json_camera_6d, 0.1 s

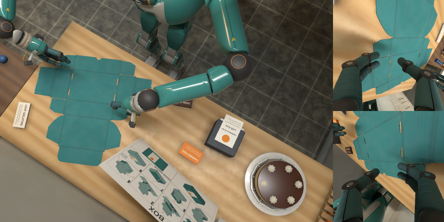R -427 -205 1082, 60 35 72, -76 -4 65, 40, tips 0 -29 146, 12 28 147, -12 28 147. L -175 -7 1052, -50 12 86, -86 -21 -47, 40, tips 0 29 146, 12 -28 147, -12 -28 146. Base. Camera 1105, -1 -21 -98
{"right": {"position": [-0.427, -0.205, 1.082], "rotation": [-0.256, 0.936, -0.241, -0.758, -0.040, 0.651], "gripper": 0.040, "thumb": [0.000, -0.029, 0.146], "index": [0.012, 0.028, 0.147], "middle": [-0.012, 0.028, 0.147]}, "left": {"position": [-0.175, -0.007, 1.052], "rotation": [-0.124, 0.970, -0.210, -0.858, -0.211, -0.469], "gripper": 0.040, "thumb": [0.000, 0.029, 0.146], "index": [0.012, -0.028, 0.147], "middle": [-0.012, -0.028, 0.146]}, "base": [0.000, 0.000, 0.000]}

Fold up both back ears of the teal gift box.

{"right": {"position": [-0.453, -0.220, 1.087], "rotation": [-0.185, 0.954, -0.235, -0.811, -0.013, 0.585], "gripper": 0.039, "thumb": [0.000, -0.029, 0.145], "index": [0.012, 0.028, 0.147], "middle": [-0.012, 0.028, 0.147]}, "left": {"position": [-0.175, -0.007, 1.051], "rotation": [-0.124, 0.970, -0.211, -0.858, -0.212, -0.469], "gripper": 0.040, "thumb": [0.000, 0.030, 0.146], "index": [0.012, -0.028, 0.147], "middle": [-0.012, -0.028, 0.147]}, "base": [0.000, 0.000, 0.000]}
